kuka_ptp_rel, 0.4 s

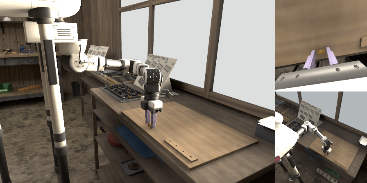R joints -14 81 92 125 99 94 -111, 499 -296 34, 0 0 -100, 0 -100 0, 36. Torso joints 620. Base. Camera 34 -1001 434, 47 84 -28, 87 -49 1

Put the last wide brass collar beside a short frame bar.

GRIP(0.0)
